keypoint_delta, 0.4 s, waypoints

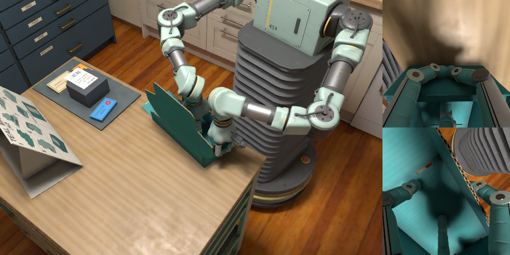R 17 1004 867, 11 97 23, 93 -2 -36, 79, tips 0 -54 146, 37 18 147, -44 16 145. L 93 997 721, 2 100 -4, -32 -4 -95, 2, tips 0 8 144, 5 0 141, -13 -8 142. Base. Camera 1031, -1 77 64, 100 1 0

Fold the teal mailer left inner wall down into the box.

R499512498514497503486499514i484494496m501505503 L499511499500501498503501506t500502500i502499500m499499500 B500500500
